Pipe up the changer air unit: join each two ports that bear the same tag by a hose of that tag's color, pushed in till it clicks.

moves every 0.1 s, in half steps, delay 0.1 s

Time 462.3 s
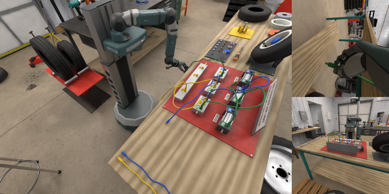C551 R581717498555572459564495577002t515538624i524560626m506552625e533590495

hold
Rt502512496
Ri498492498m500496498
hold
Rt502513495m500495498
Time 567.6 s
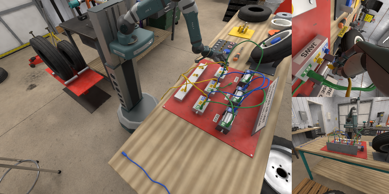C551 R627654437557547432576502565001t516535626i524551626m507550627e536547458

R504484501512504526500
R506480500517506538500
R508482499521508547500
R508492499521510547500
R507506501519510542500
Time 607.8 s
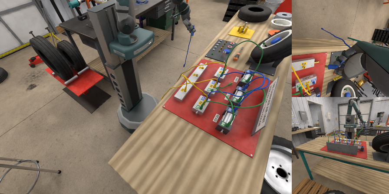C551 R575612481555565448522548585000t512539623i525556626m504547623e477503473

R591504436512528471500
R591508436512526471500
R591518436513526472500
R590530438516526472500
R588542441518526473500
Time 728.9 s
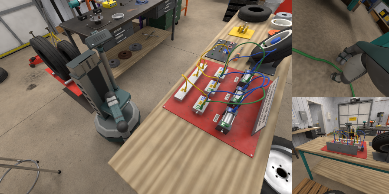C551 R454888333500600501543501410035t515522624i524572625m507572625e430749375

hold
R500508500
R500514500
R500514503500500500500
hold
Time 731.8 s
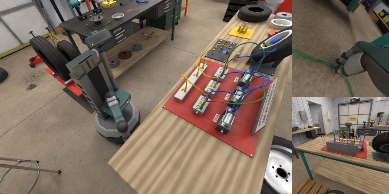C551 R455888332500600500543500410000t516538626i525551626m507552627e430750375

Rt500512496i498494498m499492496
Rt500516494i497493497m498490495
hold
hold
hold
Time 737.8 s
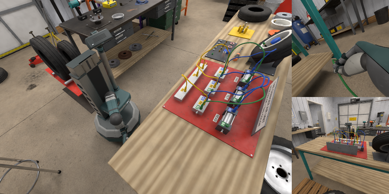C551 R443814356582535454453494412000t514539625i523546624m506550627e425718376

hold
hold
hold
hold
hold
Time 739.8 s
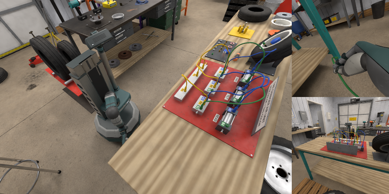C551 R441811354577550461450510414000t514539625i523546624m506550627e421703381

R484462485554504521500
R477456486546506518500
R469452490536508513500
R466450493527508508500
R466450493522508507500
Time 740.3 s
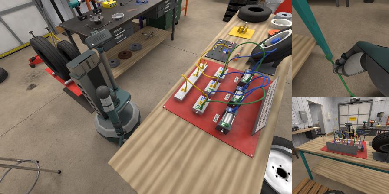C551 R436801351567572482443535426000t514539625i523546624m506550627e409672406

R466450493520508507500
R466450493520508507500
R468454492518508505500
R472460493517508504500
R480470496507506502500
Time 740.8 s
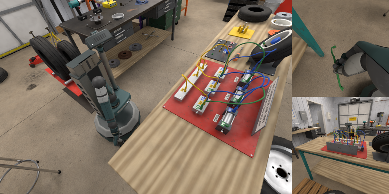C551 R427788350562578490436543437000t514539625i523546624m506550627e401663421

R484480501497502500500
R490490501
hold
R500500500
hold
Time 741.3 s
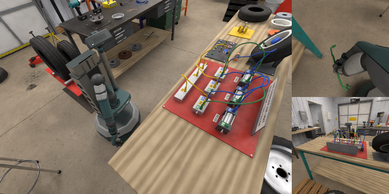C551 R424784349562578489434543438000t514539625i523546624m506550627e399661426

hold
hold
hold
hold
R500498500
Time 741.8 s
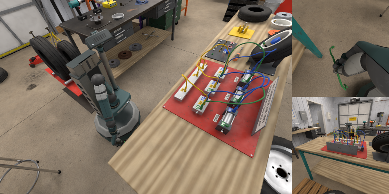C551 R425784349562578489434543438000t514539625i523546624m506550627e399661426

R500492500e500492500
R500484500e500482500
R500474500e500474497
R500468500e501466499
R500460500e500460500
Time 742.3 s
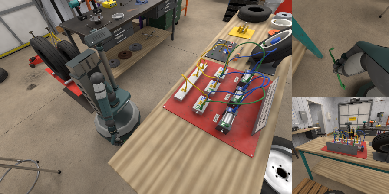C551 R425780349562578489434543438000t514539625i523546624m506550627e399658426

R500454500e498456504
R500446500e498454510
R500448500e498456507
R500452500e498456504
R500456500e500458500
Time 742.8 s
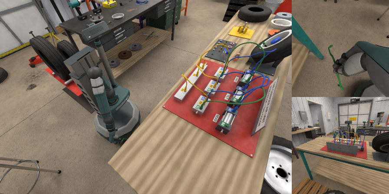C551 R425767349562578489434543438000t514539625i523546624m506550627e399646428

R500458500e500458500
R500460500e500460497
R500460500e501458499
R500460500e500458497
R500456500e500458500
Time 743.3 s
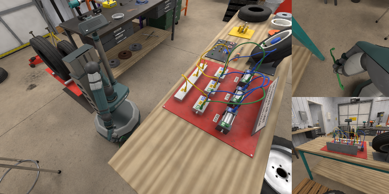C551 R425756349562578489434543438000t514539625i523546624m506550627e399635428

R500458500e500458500
R500458500e501458499
R500458500e500458500
R500456500e500458500
R500456500e499456501
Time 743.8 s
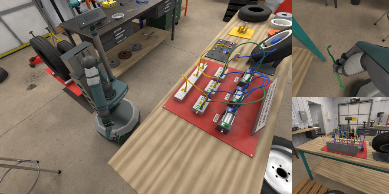C551 R425745349562578489434543438000t514539625i523546624m506550627e399624428

R500458500e500458500
R500460500e501460499
R500462500e500460497
R500458500e500458500
R500456500e500456503
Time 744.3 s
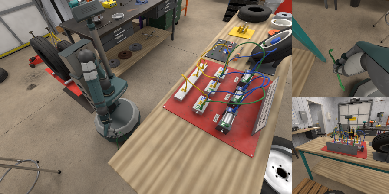C551 R425734349562578489434543438000t514539625i523546624m506550627e399613428

R500458500e500458500
R500460500e500458497
R500458500e500456500
R500456500e499456501
R500456500e500458500
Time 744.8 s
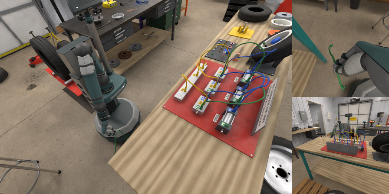C551 R425723349562578489434543438000t514539625i523546624m506550627e399601427

R500456500e500456500
R500456500e500456500
R500458500e500458500
R500462500e500460497
R500468500e503462492
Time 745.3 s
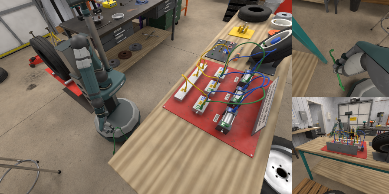C551 R425711349562578489434543438000t514539625i523546624m506550627e399590428

R500476500e502468490
R500484500e502480493
R500492500
hold
hold
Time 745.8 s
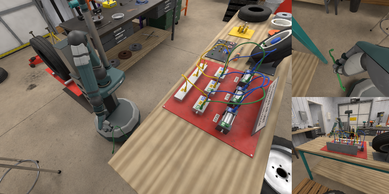C551 R425707349562578489434543438000t514539625i523546624m506550627e399583426

hold
hold
hold
hold
R500494500
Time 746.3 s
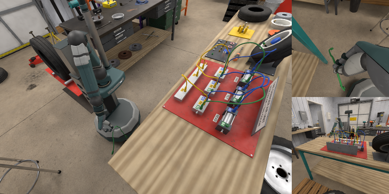C551 R425707349562578489434543438000t514539625i523546624m506550627e399583426

R500488500e500488500
R500480500e500478497
R500472500e500470497
R500464500e500464500
R500456500e500458503
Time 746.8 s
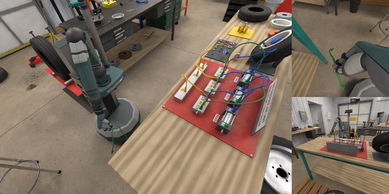C551 R425702349562578489434543438000t514539625i523546624m506550627e399579426

R500450500e498454507
R500446500e498454510
R500452500e500456506
R500458500e500458500
R500458500e499458501
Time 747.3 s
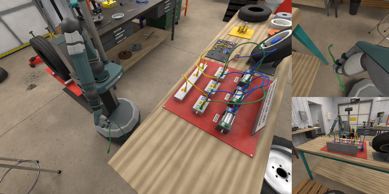C551 R425689349562578489434543438000t514539625i523546624m506550627e399568428

R500458500e500458500
R500458500e500458500
R500460500e500458500
R500460500e500460500
R500458500e500458503
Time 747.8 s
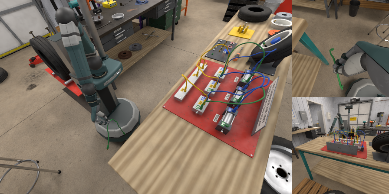C551 R425678349562578489434543438000t514539625i523546624m506550627e399557428

R500456500e500458503
R500458500e500458500
R500460500e500458497
R500458500e500458500
R500458500e500458500
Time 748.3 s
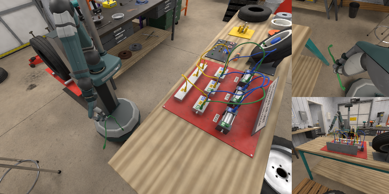C551 R425667349562578489434543438000t514539625i523546624m506550627e399546428

R500458500e500458500
R500460500e500458497
R500458500e500458500
R500456500e500458503
R500458500e500458500
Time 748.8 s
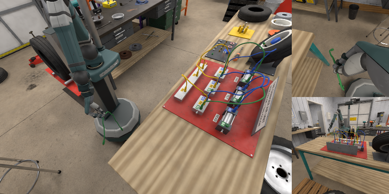C551 R425656349562578489434543438000t514539625i523546624m506550627e399535427

R500458500e501458499
R500460500e501458499
R500456500e500458503
R501458501e500458500
R500456500e500456500
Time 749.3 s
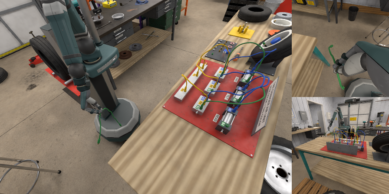C551 R425645349562578489434543438000t514539625i523546624m506550627e399524428

R500458500e500456500
R500458500e500458500
R500458500e500458500
R500460500e500458497
R500468500e502460490
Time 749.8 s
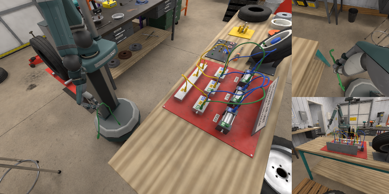C551 R425634349562578489434543438000t514539625i523546624m506550627e399512428

R500478500e502468490
R500484500e502482496
hold
hold
hold
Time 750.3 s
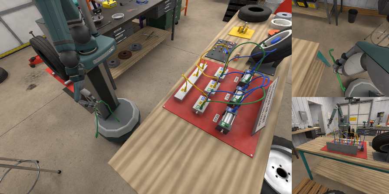C551 R425629349562578489434543438000t514539625i523546624m506550627e399506426

hold
hold
hold
hold
hold
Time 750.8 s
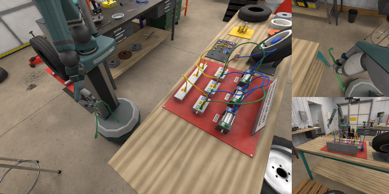C551 R425629349562578489434543438000t514539625i523546624m506550627e399506426

hold
hold
hold
hold
hold
B504500500
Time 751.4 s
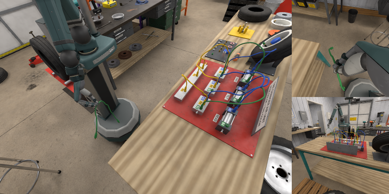C551 R425629349562578489434543438000t514539625i523546624m506550627e399506426

B516500500
B531500500
B545500500
B553500500
B556500500
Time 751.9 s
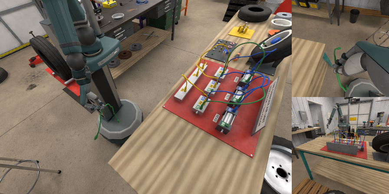C551 R437629342562578489434543438000t514539625i523546624m506550627e409506420

B550500500
B539500500
B524500500
hold
hold
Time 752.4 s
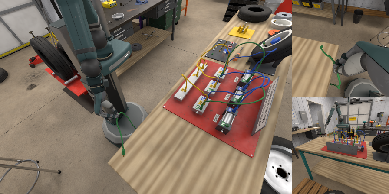C551 R454630330561578489434543438000t514540625i523545624m506550627e428506408

hold
hold
hold
hold
hold
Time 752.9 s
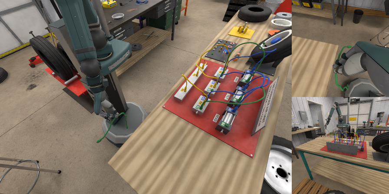C551 R454629331562578489434543438000t514540625i523546624m506550627e428506408

hold
hold
hold
hold
hold
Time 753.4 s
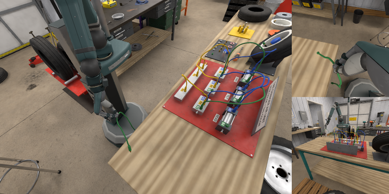C551 R454629331562578489434543438000t514540625i523545624m506550627e428506408

hold
hold
hold
Rm500493496
hold
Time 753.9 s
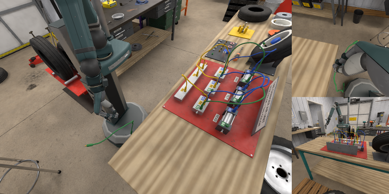C551 R454629331562578489434543438000t514542624i524547625m506548626e428506408

hold
Rt501502499i500502500m500501499
Ri500503500
Rt501504499i499501500m499500499
Rt501508498i499498500m499497498
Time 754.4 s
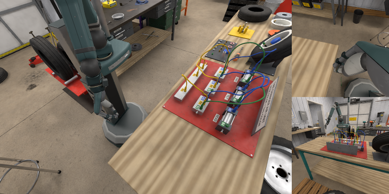C551 R454629331562578489434543438000t515542624i524550625m507551626e428506408

Rt501505499i499499500m499498499
Rt501503499m500498499
Rt500502499m500499499
Rt501502499i500501500
Ri501502500
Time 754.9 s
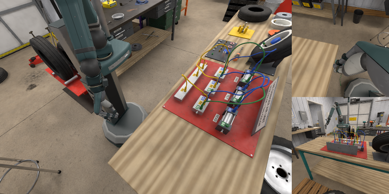C551 R454629331562578489434543438000t514542625i523548625m506551625e428506408

hold
hold
hold
Rt501503499
hold
hold
hold
Rt500503499
hold
hold
hold
Ri501503501
hold
hold
Ri501502500
hold
Rt500502499
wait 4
Rt500503498
hold
Ri501502500m500498499
R494502500500496503500t500502500i501504501m500500499
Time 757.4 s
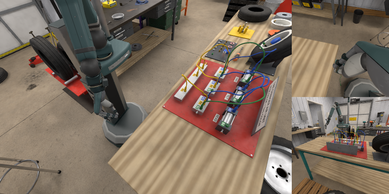C551 R454629331562578489434543438000t514541623i524548625m506551625e428506408

R482508501497486508500t500496501i502510502m500506501
R463512501495476518500t500488501i502517502m500514501
R449518501493466525500t500485500i501517500m500515500
R443522500492460529500i500513499m500511500
R445528499493456531500t501494500m500505500
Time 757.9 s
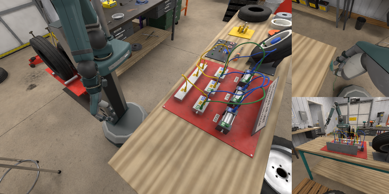C551 R447632331553585496441534427014t514532624i525560627m506562625e427506406

R448536496494456532500
R452544495494456532500t501500500i499501500
R459552494496456531500
R466560493496456531500
R473564492496456528500t500501500i500499499
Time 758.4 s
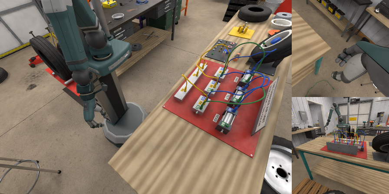C551 R433643331526596507468516407025t515526624i524567626m506566625e424510396

R478562493496460525500
R482552495496468522500
R486538497498476515500
R492524497498484510500
hold
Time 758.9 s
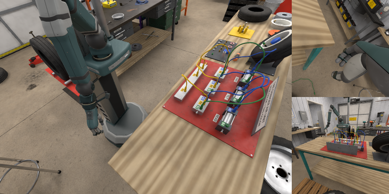C551 R427657329502600509497509400024t515527624i524566625m506566625e423519382

hold
R500500500500500500500
hold
R492506500500502500500
R472516496500508500500
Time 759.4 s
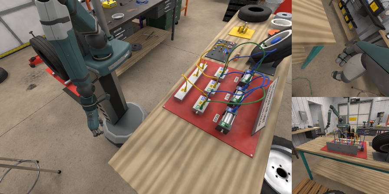C551 R426659329500600509500509400024t515527624i524566625m506566625e423520380

R451528491500514500500
R431540487500518500500
R417548486500520500500
R413552488500522500500
R411554492499522501500
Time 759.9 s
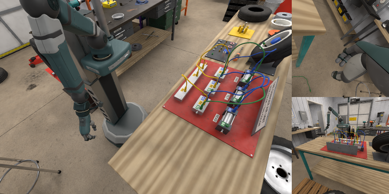C551 R411668326502600509485509402024t515527624i524566625m506566625e415527373

R412558499499520501500
R415560505500520503500
R417562511501518501500
R420564516500518503500
R424564521500516503500
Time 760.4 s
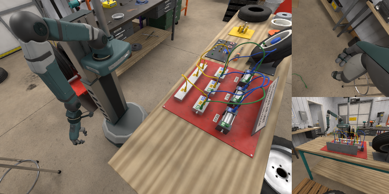C551 R390684327503600509468509406024t515527624i524566625m506566625e400541365

R425566525500516503500
R429568529500516503500
R434566531500516503500
R438560530501514501500
R447550525501512501500
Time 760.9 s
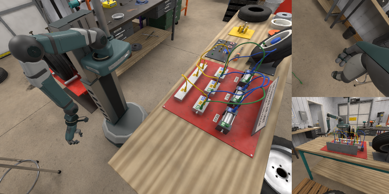C551 R372702333502600509454509412024t515527624i524566625m506566625e385558362

R462536518500508503500
R475522512
R487508507500502500500
hold
R500500500500500500500
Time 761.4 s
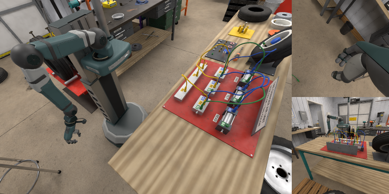C551 R364709337502600509449509414024t515527624i524566625m506566625e378566364

R500500500
R500502500
R500506500e500506500
R500514500e500514500
R500522500e500522500
R500530500e500530500
R500538500e500538500
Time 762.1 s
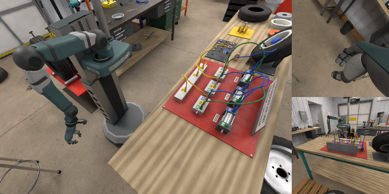C551 R364712337502600509449509414024t515527624i524566625m506566625e378569364

R501546501e500546500
R501552501e499552499
R500548500e499550499
R499542499e500542500
R500542500e500542500
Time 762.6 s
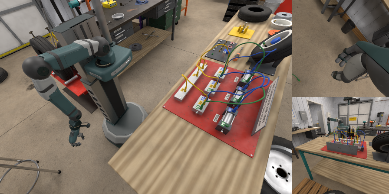C551 R364724337502600509449509414024t515527624i524566625m506566625e378581363

R500540500e500540500
R500536500e500538500
R500536500e500536500
R500536500e500538500
R500538500e500538500
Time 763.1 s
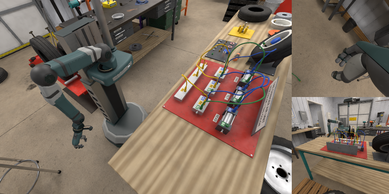C551 R364734337502600509449509414024t515527624i524566625m506566625e378591363

R500538500e500538500
R500538500e500538500
R500538500e500540500
R500540500e500540500
R500540500e500540500
